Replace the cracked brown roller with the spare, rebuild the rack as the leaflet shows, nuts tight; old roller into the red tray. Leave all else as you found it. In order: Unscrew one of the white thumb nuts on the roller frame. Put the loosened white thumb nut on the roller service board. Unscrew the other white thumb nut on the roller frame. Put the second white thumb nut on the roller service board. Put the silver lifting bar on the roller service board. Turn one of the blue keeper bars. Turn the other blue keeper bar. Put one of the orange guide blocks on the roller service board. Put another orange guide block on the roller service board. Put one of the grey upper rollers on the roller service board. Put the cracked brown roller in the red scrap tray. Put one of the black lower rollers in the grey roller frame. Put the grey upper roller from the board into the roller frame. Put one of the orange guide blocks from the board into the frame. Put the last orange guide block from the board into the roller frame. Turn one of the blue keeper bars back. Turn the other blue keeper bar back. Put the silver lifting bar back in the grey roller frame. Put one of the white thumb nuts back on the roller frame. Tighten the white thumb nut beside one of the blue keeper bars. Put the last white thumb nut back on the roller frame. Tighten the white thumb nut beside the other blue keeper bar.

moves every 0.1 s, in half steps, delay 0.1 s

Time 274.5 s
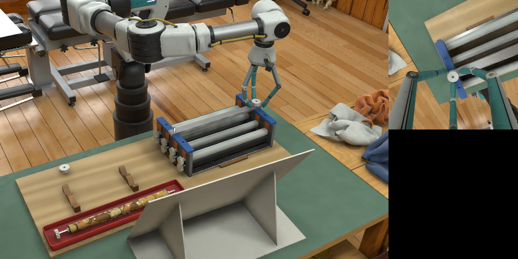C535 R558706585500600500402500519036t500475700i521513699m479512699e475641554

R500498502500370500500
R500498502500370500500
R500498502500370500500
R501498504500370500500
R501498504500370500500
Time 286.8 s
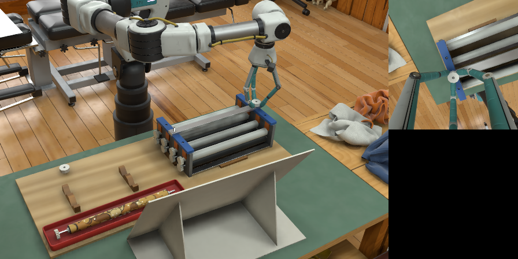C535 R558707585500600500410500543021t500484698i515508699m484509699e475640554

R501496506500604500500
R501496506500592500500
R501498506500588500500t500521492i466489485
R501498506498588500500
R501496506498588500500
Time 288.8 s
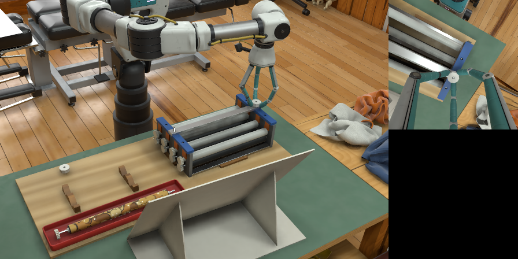C535 R557707585499600500589501546021t500484698i515508699m484510699e475639554

R503498503498486500500t500499500i501500500m500501500
R502498502500450500500i501501500m499501500
R502498500500410500500t500499500i501502500m499502500
R502498500500382500500t500499500i501502500m499502500
R502498502500372500500t500497500i505503500m497503500
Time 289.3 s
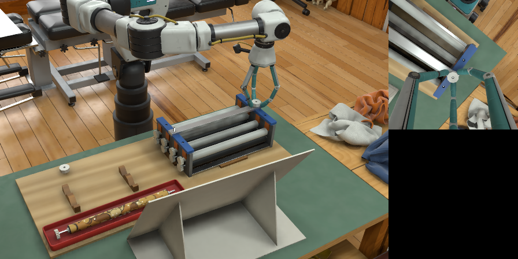C535 R558707585500600500569500572027t500480699i517509699m482512699e475639554

R499498504500370500500t500495500i505503500m497501500
R499498504500368500500i503502500
R500498502500368500500m499499500
R502498502500368500500
R502498502500368500500t500500501
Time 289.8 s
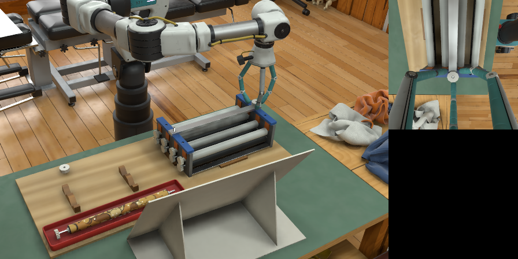C535 R558707585500600500478500598036t500475699i522512700m479513699e475640554

R502498502500368500500
R500498502500368500500
R500498502500370500500
R499498504500370500500
R499498504500370500500
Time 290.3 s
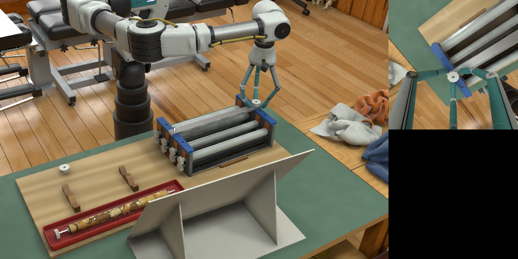C535 R558707585500600500411500545036t500475700i522512700m479512699e475641554

R501500504500368500500
R502500502500374500500
R502498502500412500500
R500498502500454500500
hold
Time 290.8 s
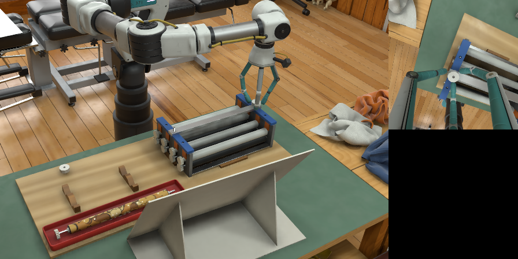C535 R558707585500600500412500453036t500475700i522512700m479512699e475641554

R500498502
hold
Rt500504500i497499500m502499500
R502498502498504500500t500506500i495498500m504497500
R502496502498512500500t500506500
R502496502498538500500t500506500i496497500m504498500
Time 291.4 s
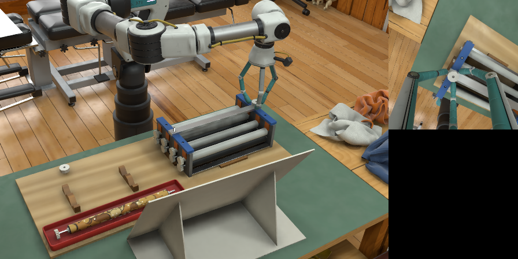C535 R558707585500600500413500452029t500480700i518511700m482511699e475641554

R502498502500564500500t500501500i496497500m504498500
R502498502500584500500i499500500m501500500
R502498502500590500500t500511496i487495495m510492496
R502498502500592500500t500519493i479490491m518485491
R502498502500594500500t500520493i478489491m520482491
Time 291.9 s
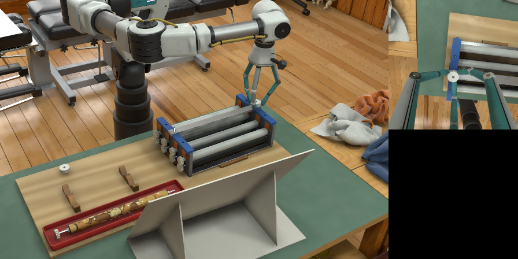C535 R558707585500600500400500494025t500481700i516509700m485513700e475641554

R500498502500594500500t500521493i474489490m521480490
R500498502498594500500t500523492i470490488m522475488
R500498502498594500500t500525491i466492487m522471487
R500498502500594500500i465494487m520470487
R500496502500594500500i464496487m519468487
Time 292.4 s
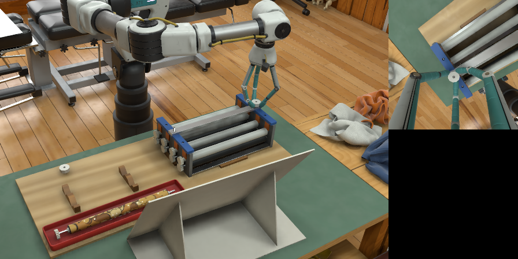C535 R558707585500600499419500559022t500484699i518503699m490515698e475640554

R499496504500590500500i464498486m518467486
R499496504500574500500i464499487m518465486
R501498504500554500500i464501487m517464486
R501498504500540500500t501524491i463502487m516463486
R499498504500490500500i463504487m516462485
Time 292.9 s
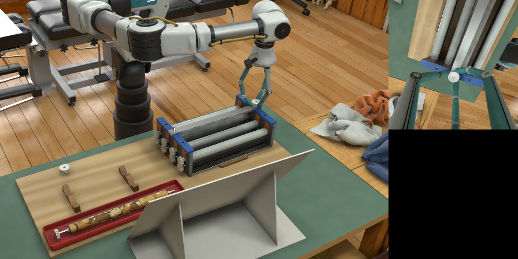C535 R558707585500600500469500595021t500484699i517502698m490515698e475640554

hold
Rt501524490i463506487
hold
hold
Rt501515495i480496493m516482492
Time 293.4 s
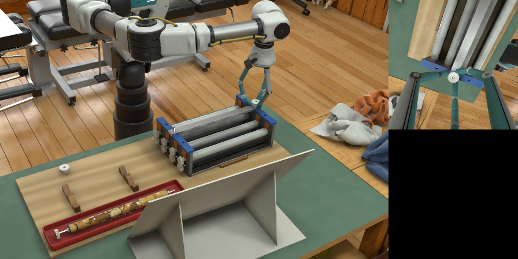C535 R558707585500600500461500592021t500484698i516504698m487514699e474640553

Rt500502499i496500499m502496499
Rt500499500i500501500m499500500
Rt500499500i500502500m497500500
R502498502t500499500i500503500m497500500
Rt500498500i501503500m497500500
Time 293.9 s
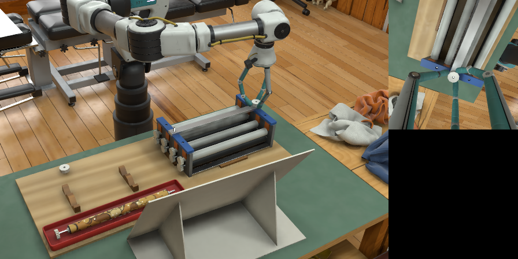C535 R558707585500600500462500592026t500481699i519504699m486515699e475640554

Rt500493500i505507500m494501500
Ri505509501m494499501
Rt500495501i503507501m495499501
Rm497498501
Ri499500500
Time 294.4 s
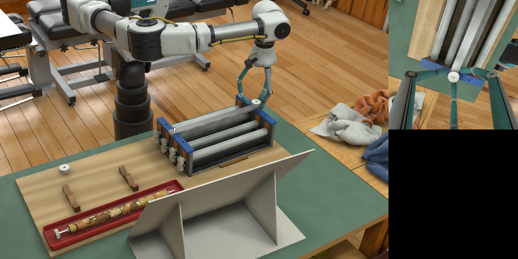C535 R558707585500600500462500593040t500474700i523513700m478514700e475640554

Rm499499500
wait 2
R500476502
R496454501
R469446491498498500500
R435458478498494500500
R402476462500480500500
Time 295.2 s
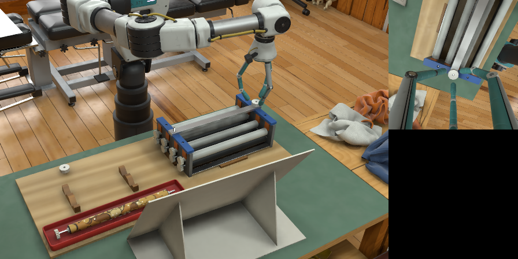C535 R555700584500600499461501592039t500474700i523513700m477513700e471636551

R381488454502468500500
R371494452502462502500
R369498451500464502500
R369498451500466502500
R371498452500468502500
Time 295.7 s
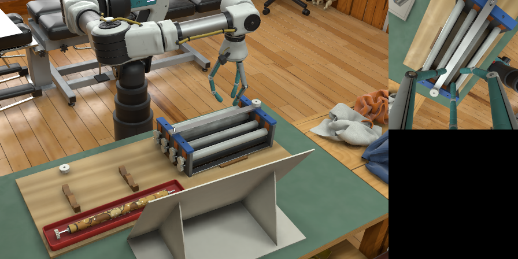C535 R529698574501600499442501581039t500474700i523513700m477513700e445637537

R371498452500468502500
R371498452499468504500
R371498452499470504500
R371498452502470502500
R369498451502470502500
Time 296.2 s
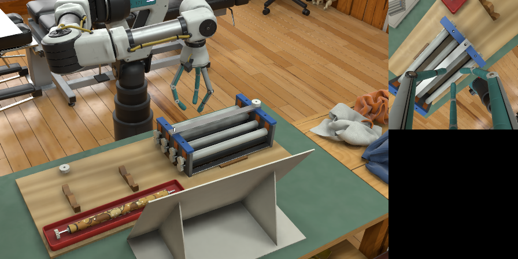C535 R504698563501600499425501567039t500474700i523513700m477513700e422639532

R369498451502468502500
R371496452500468502500
R371496452500468502500e356512530
R371496452500470502500e356510541
R371498454500470502500e358506551
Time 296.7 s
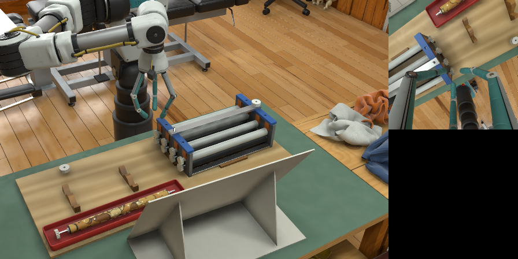C535 R473698551501600500411501545039t500474700i523513700m477513700e384643536

R371498452500470502500
R371498452500468502500
R371496452500468502500
R371496452500468502500
R371498452500466502500
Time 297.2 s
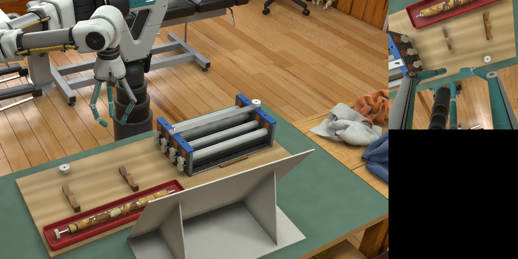C535 R444698540500600500403500523039t500474700i523513700m477513700e356645551

R371506452500464502500
R381528456500466502500
R394556461500474502500
R424590471498484502500
R452610484
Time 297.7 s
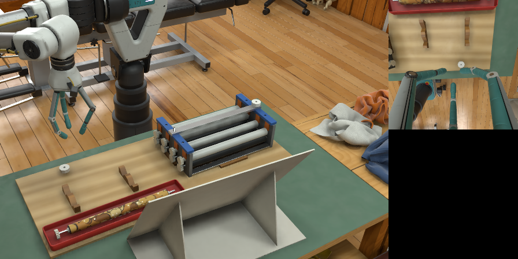C535 R420702531500600500400500502039t500474700i523513700m477513700e340647565

R479606493
R494584501
R500550502
hold
hold
